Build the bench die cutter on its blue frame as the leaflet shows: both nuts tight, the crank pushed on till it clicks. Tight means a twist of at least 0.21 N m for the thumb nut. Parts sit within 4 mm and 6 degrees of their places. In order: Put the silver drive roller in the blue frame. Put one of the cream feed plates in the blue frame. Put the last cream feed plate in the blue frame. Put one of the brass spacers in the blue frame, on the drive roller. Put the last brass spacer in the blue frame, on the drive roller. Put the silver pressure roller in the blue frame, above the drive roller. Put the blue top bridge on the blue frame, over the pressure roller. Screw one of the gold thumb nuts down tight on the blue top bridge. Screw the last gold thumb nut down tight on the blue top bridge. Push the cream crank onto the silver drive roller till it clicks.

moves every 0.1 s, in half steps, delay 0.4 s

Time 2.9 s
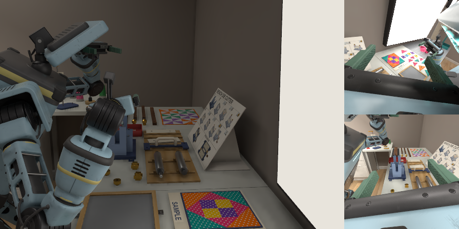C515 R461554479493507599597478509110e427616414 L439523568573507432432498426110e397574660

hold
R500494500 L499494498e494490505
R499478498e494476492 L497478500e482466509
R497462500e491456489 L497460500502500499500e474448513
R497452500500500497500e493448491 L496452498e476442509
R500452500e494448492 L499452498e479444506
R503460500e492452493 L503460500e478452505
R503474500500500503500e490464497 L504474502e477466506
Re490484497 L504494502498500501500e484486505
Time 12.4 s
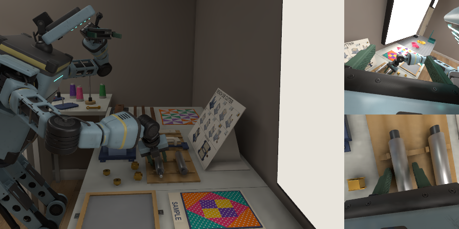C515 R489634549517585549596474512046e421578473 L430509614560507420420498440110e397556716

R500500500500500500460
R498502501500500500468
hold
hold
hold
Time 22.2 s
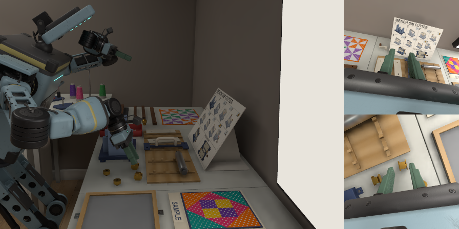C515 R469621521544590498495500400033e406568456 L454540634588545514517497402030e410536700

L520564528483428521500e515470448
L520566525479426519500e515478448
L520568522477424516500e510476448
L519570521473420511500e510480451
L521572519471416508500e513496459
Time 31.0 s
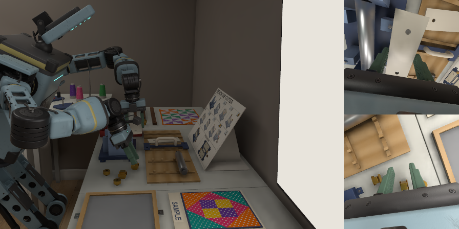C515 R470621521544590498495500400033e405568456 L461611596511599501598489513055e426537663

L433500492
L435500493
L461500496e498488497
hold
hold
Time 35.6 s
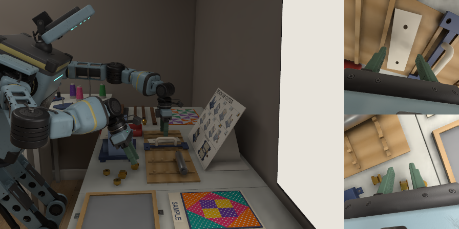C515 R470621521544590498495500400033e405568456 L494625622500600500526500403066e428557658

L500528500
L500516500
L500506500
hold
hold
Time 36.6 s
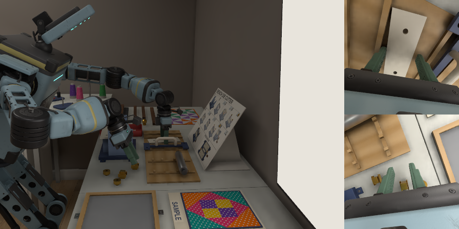C515 R470621521544590498495500400033e405568456 L495635621501600500527499404056e428563656

L500500500500500500490
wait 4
L500474500502494499500
L499448498503484500500e500462510
L491422495503462500500e504446512
L480412488504440502500e500442513
L464414475504426505500e501444504
L448432460505418506500e495452504
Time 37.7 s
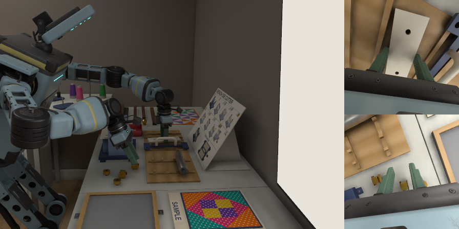C515 R470621521544590498495500400033e406568456 L495627621502600501536500407055e428559657

L436454451505416506500e497458500
L429472446502416506500e497464500
L423490441501416507500e498470497
L419504439501420507500e498480497
L428512445499434506500e499488496
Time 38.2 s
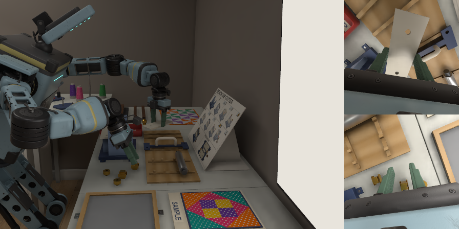C515 R470621521544590498495500400033e405568456 L484610612496600504585505448055e428545660

L449512459500456503500e499494496
L470512475500476503500
L490504490
hold
hold
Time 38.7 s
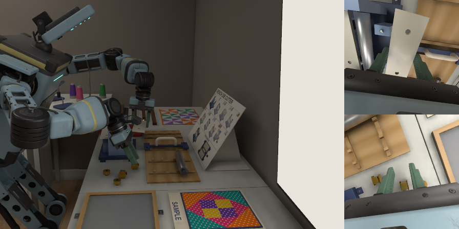C515 R469621521544590498495500400033e405568456 L465610597490600499599510510055e427540659

L489500499500500497500
L475500497
L463504496500500497500
L458508495
L472512497
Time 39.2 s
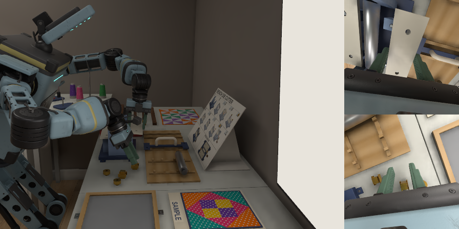C515 R470621521544590498495500400033e405568456 L462611596490600499599510514055e427540659

L490512497
L499514498
L500514500
L500508500
hold
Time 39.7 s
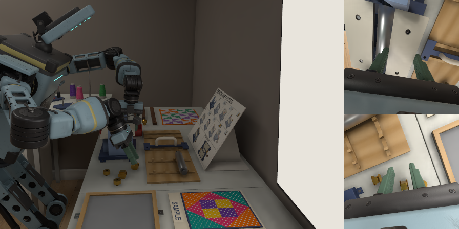C515 R470621521544590498495500400033e405568456 L455613595492600499599508514055e427539661

hold
L500500500500500500510
L500500500500500500506
hold
hold
hold
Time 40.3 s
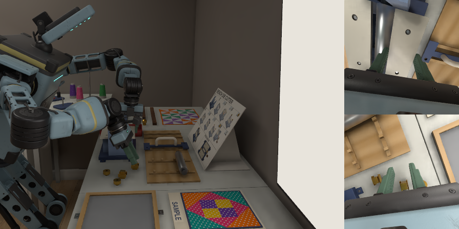C515 R470621521544590498495500400033e405568456 L455615595492600499599508514055e427540661

hold
R487494503 L501472504503508500500e496476498
R469490506500498500500 L502442512507518499500
R451494509501496502500 L501426537514538499500
R440504512 L502428570522560495500
R446510512501498502500 L506442595527574492500e479448537
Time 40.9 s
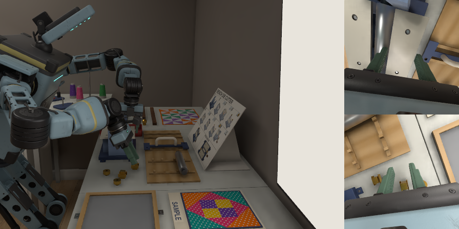C515 R469621521544590498495500400033e405568456 L455615595491600499599509513061e427538661

R462510510 L508458603528582488500e473450552
R480506503500498503500 L511470604529586482500e468460566
R493502501 L511480601525586477500e461468580
R500500500500500500500 L513486597520586474500e449476599
L513490594516586472500e436490615
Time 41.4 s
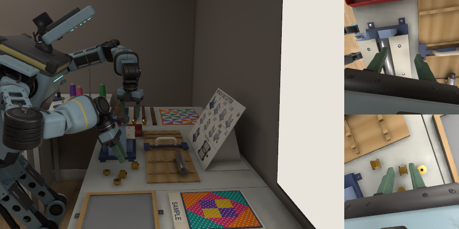C515 R456621523543590500497501400033e401567453 L456597611502598520593505464061e421525670

L511496588510584471500e420512630
L509500585505580471500e400532638
L506504582500574472500
L505510580497568474500
L504520569495556478500
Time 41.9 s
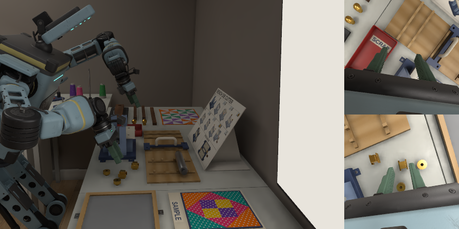C515 R454621524542591500498501400033e400567453 L459593641548586517530502405061e405521699

L501526550495542484500e409568559
L501520530497524490500e448548528
L502508512499510496500e477522513
L501500502e495506504
Le500498500
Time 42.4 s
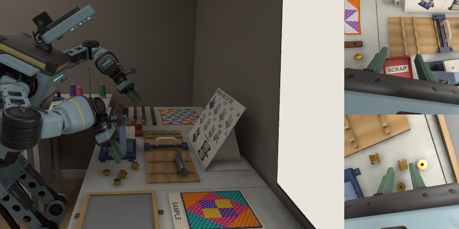C515 R454621524542591500498501400033e400567453 L459597661567572481473500404061e374538727

hold
hold
hold
hold
R504524499498500497500
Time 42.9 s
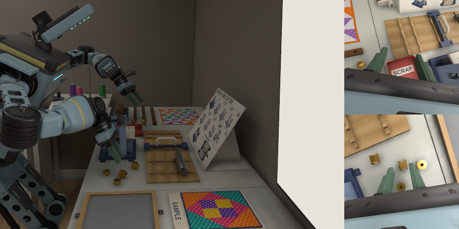C515 R454622524542591500498501400033e401567453 L460598662567571478469500405061e371541729

R510548500496502495500
R513560500
R513558500
R507540499
R503518500
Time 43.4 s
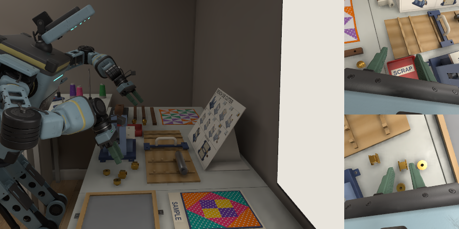C515 R455625524544590499497500400033e401570454 L460598662567571478469500405061e371541729

R500506500
hold
hold
R500500500500500500467
hold
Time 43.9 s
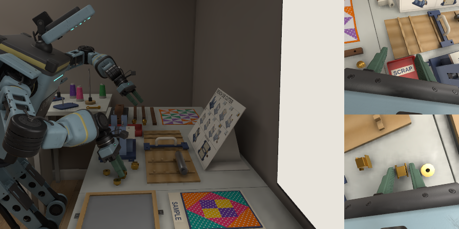C515 R457635523544590498497499400033e402573455 L460598662567571478469500405061e371541729

hold
hold
hold
hold
R500472503
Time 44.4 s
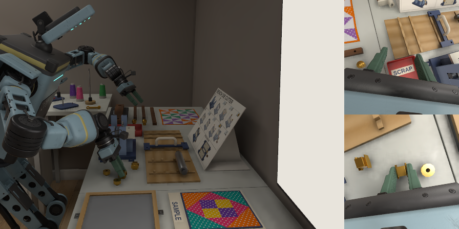C515 R457636523544590498497499400023e402573455 L460598662567571478469500405061e371541729

R499442508500498500500
R493422523500496500500
R488412540500494500500e532478515
R485412555500494500500e548478525
R483418565498494501500
R482426573498492501500
R479432580501492502500
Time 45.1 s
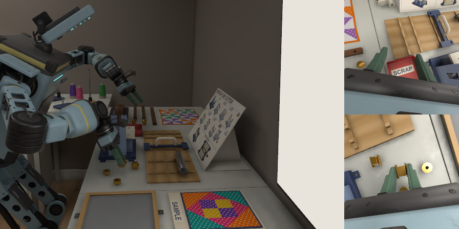C515 R456620529544590499500500400023e405569456 L460598662567571478469500405061e371541729

R478438584501492502500
R477442587500492500500e574468584
R477452590500494500500e568440582
R476462588500494500500e556424580
R481484569e538444564
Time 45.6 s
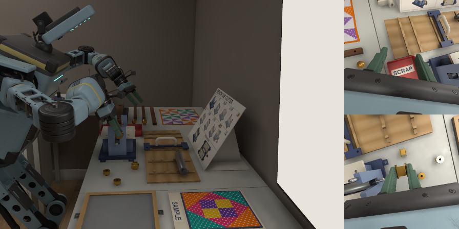C515 R450600549543590503507499400023e424566472 L460598662567571478469500405061e371541729

R488504546501496502500e521476542
R495508522e509496521
Re502502506
hold
R500498500
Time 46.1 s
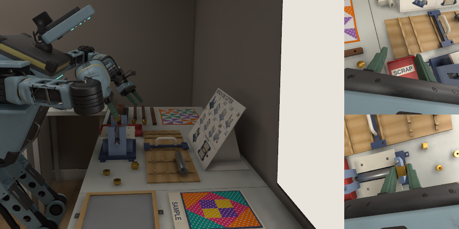C515 R445593569543590504512499401023e437552492 L460598663567571478469500405061e371541729

R501502502
R500520500499502498500
R500538500
R500534500
R500524500
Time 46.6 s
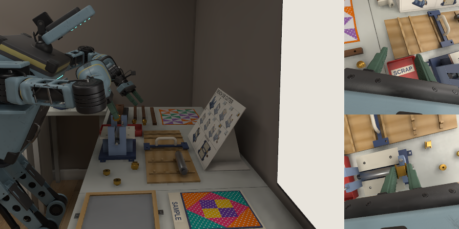C515 R445593570543590505512500401023e438553493 L460598662567571478469500405061e371541729

R500520500498500501500
R500520500
R500528500
R500540500e498516497
R500546500
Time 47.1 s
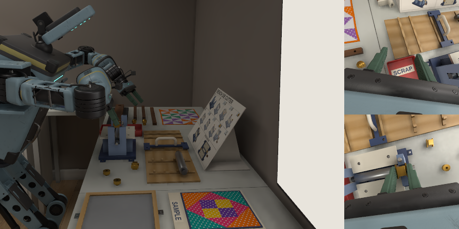C515 R445601570543590504511499401023e438558493 L460598662567571478469500405061e371542729

R500542500
R500532500
R500518500
hold
hold
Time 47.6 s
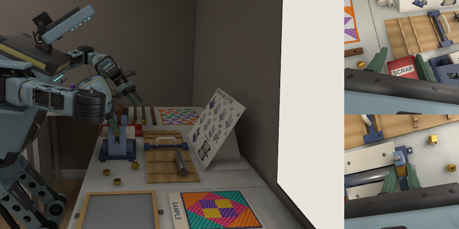C515 R445612570543590503511498401023e437563493 L460598662567571478469500405061e371541729

hold
R500504500500500500510
R500504500500500500509
hold
hold
hold
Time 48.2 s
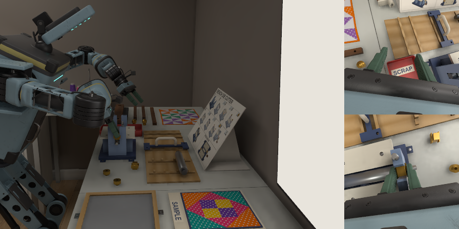C515 R445614570543590504511499401023e437564493 L460598662567571478469500405061e371541729

hold
R500474500
R500450500
R500436500
R499432498e503456500
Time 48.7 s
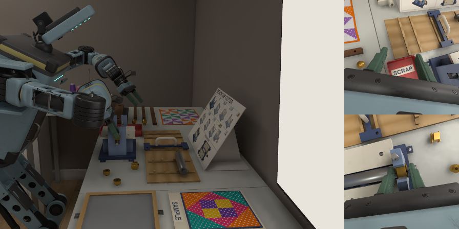C515 R445614570543590504511499401032e437565493 L460598662567571478469500405061e371541729

R504428492500502497500e499452493
R511432481502502496500
R521458463501502494500
R530488445499502493500
R537522435501504492500
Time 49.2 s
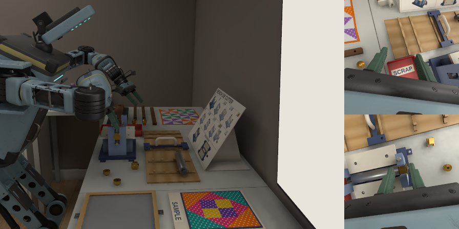C515 R445599570544590504511499401032e437554492 L460598662567571478469500405061e371541729

R540550432503504490500
R540566438501504489500
R537572447501504489500e455536446
R533578458501504489500e462532459
R531580465501504492500
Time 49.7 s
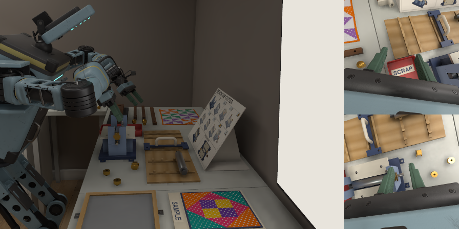C515 R453595557549587503508499400032e428556476 L460598662567571478469500405061e371541729

R524568479501502494500
R515550490501500494500
R508526497
hold
hold
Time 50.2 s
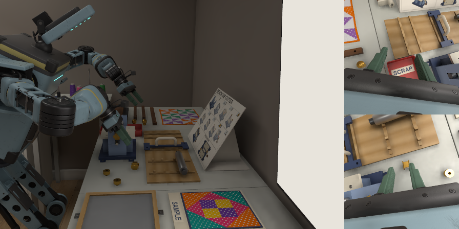C515 R462616544557582503505500400032e419566467 L460598662567571478469500405061e371541729

R506520501500502500500
R510542500
R513556500500502500500
R514556499e503518508
R511538501
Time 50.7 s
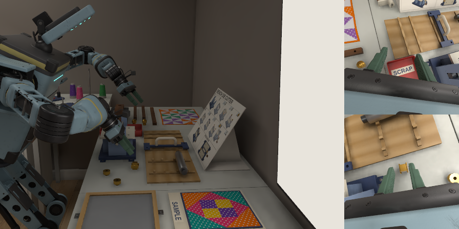C515 R464621543559581503505500400032e418568467 L460598662567571478469500405061e371541729

R506518501
hold
hold
R500500500500500500468
R500500500
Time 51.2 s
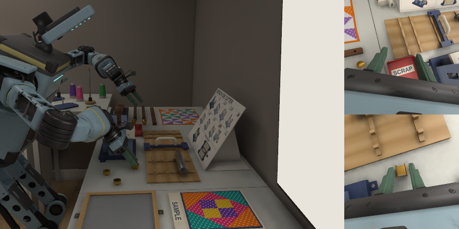C515 R467634544559581502503500400032e419573469 L460598662567571478469500405061e371541729

hold
hold
hold
hold
R498472501
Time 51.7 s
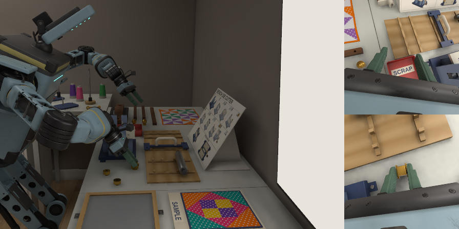C515 R467634543559581502503500400023e419573469 L460598662567571478469500405061e371541729

R500442503
R498416507500498500500
R493404513e512456503
R490398526500498500500e523452513
R487402536500498500500e530456525
R482410548500498500500e538462539
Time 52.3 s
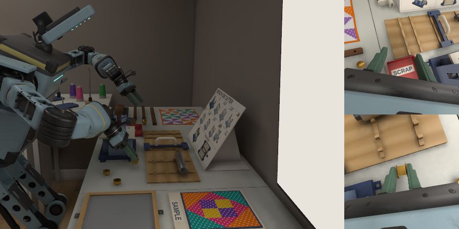C515 R466623544559581502504500400023e419569468 L460598662567571478469500405061e371541729

R477418561500498500500e546464555
R473432575498496501500e553466573
R470444585e555468589
R467460593500498500500e553470599
R466472596500498500500e544456603
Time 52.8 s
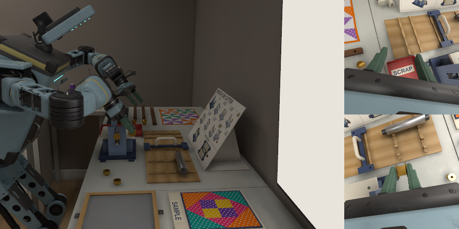C515 R462597555559581504506500400023e428557476 L460598662567571478469500405061e371541729

R465482597500496500500e532442605
R463494598e523448607
R462504600e516458610
R463510598500498500500e507466609
R465516597500496500500e501482607
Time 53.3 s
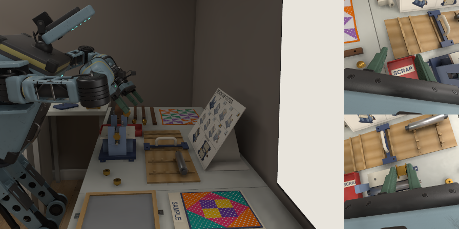C515 R453587581558581505509499400023e441545504 L460598662567571478469500405061e371541729

R467520593e497502599
R473518575e494508582
R480514555502498499500
R488510527
hold
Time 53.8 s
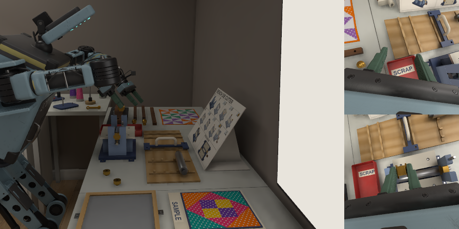C515 R442591610558581506511499401023e442539534 L460598662567571478469500405061e371541729

hold
hold
R499516498499500493500
R499530498499502486500
R500530500
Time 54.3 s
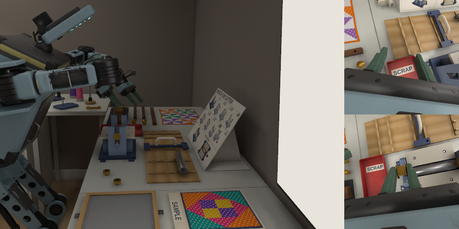C515 R440592615558581507512500401023e441540542 L460598662567571478469500405061e371541729

R500522500
R502518499
R500520500
R502534499499500498500
R503542500
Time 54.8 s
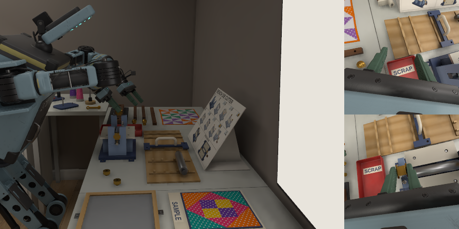C515 R440598615564577506511499401023e441543545 L460598662567571478469500405061e371541729

R503544500
R502546499
R502534499
R502520499
R501508502
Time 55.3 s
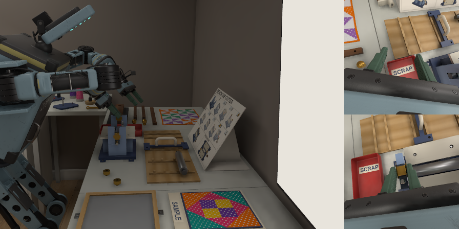C515 R439607615564577506511498401023e441548546 L459598662567571478469500405061e371541729

hold
hold
hold
R500500500
hold
L500500500
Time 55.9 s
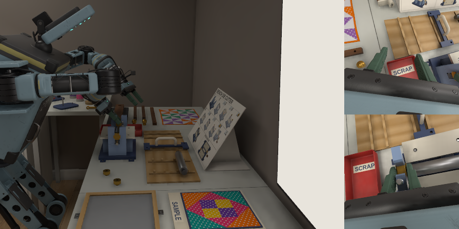C515 R439612615564577506511498401023e441551546 L460598662567571478469500405061e371541729

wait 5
R500500500500500500510
R500500500500500500509
hold
hold
hold
hold
R500474500
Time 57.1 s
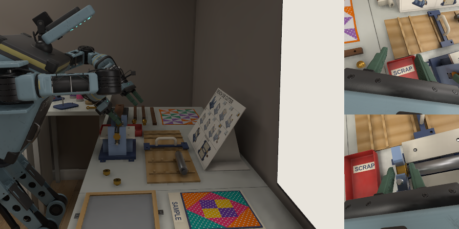C515 R439612615564577506511498401032e442551546 L460598662567571478469500405061e371541729

R501450502500500500514
R500438500
R503440498e497450492
R516456485e499442476
R534476468e502462458
R554492449e508484433
R570502434e509496411
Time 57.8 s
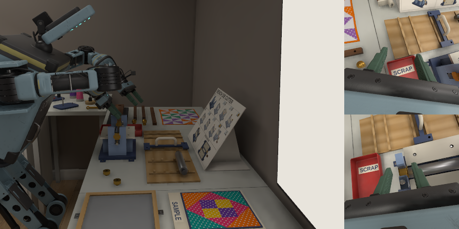C515 R440601614564577506511498401046e441543545 L460598662567571478469500405061e371541729

R575510427e505504407
R576510429500498500500e501514402
R578512431497484500500e495524394
R576514432496466498500e483518386
R576512435493452495500e471510377
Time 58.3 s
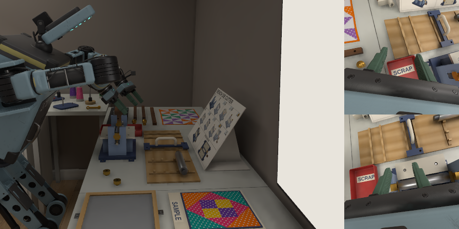C515 R453597602564577506511498401046e443538525 L460598662567571478469500405061e371541729

R574514436492440493500e461508383
R566518442492438493500e457508394
R560514450494438492500e459500420
R550512457494444492500e467500442
R541510465495454494500e476502460
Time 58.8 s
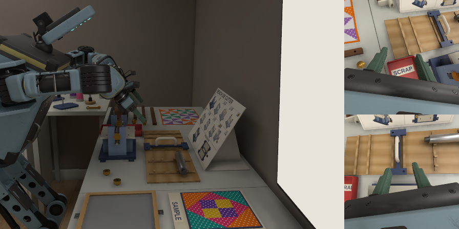C515 R476602582560576524544493411046e437542494 L459598662567571478469500405061e371541729

R533508471498460494500e483494475
R530510474498464494500e488496482
R532508472498466494500e492504486
R530510471498466494500
R530506474498466494500
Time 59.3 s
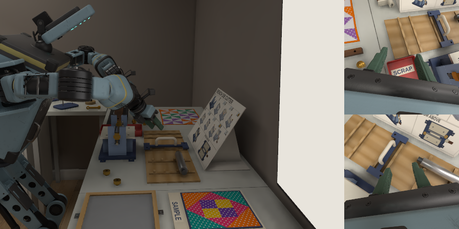C515 R489605571548575546578486439046e429542479 L459598662567571478469500405061e371541729

R528512475498468494500e498554491
R528512475499468496500e497566492
R532516467499464496500e504566505
R540524460499460493500e508572517
R546522458501458492500e517562535
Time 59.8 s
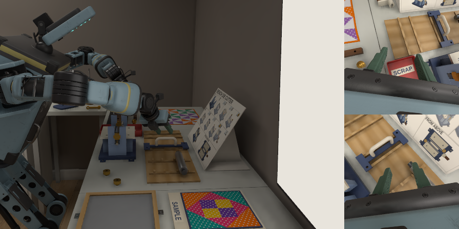C515 R497608563536573558593481467046e428549476 L459598662567571478469500405061e371541729

R541526462501462492500
R533530471501470494500
R519522482500484497500
hold
R502500499499500498500
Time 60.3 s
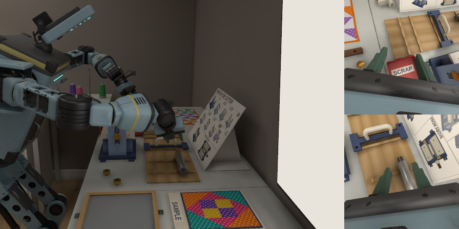C515 R508613553517571568597476501046e431566482 L460598662567571478469500405061e371541729

hold
R500502500
R501526502
R504558505
R505574509498500501500
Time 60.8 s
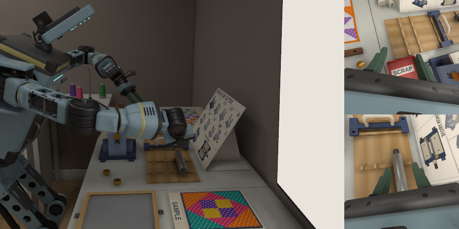C515 R511617550511571570596474511046e433568487 L459598662567571478469500405061e371541729

R502570509
R501550507500500500500
R500526503
R500508500
hold
